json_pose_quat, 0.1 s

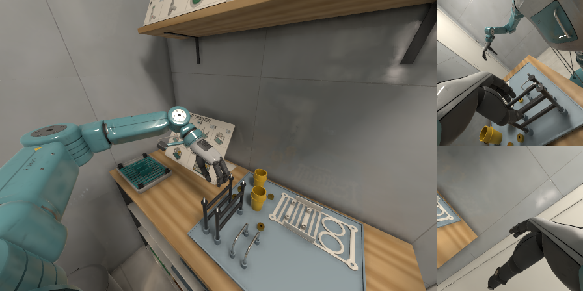R 522 -375 232, 32 -11 -94, 95 2 32, 96, tips 15 -12 123, 24 105 124, 6 106 125. L 472 258 185, 3 -20 -98, 1 98 -20, 30, tips 15 -25 124, 24 -69 126, 7 -70 125. Base. Head 34 29. Camera 185 50 511, 73 48 -49, 55 -83 0
{"right": {"position": [0.522, -0.375, 0.232], "rotation": [0.153, 0.696, 0.698, 0.077], "gripper": 0.096, "thumb": [0.015, -0.012, 0.123], "index": [0.024, 0.105, 0.124], "middle": [0.006, 0.106, 0.125]}, "left": {"position": [0.472, 0.258, 0.185], "rotation": [0.015, 0.002, 0.995, -0.099], "gripper": 0.030, "thumb": [0.015, -0.025, 0.124], "index": [0.024, -0.069, 0.126], "middle": [0.007, -0.070, 0.125]}, "base": [0.000, 0.000, 0.000], "head": [0.588, 0.511]}

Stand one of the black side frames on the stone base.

{"right": {"rotation": [0.153, 0.696, 0.698, 0.078], "index": [0.023, 0.106, 0.124]}, "left": {"position": [0.472, 0.244, 0.172], "rotation": [-0.002, 0.048, 0.992, -0.113], "thumb": [0.015, -0.024, 0.125]}}
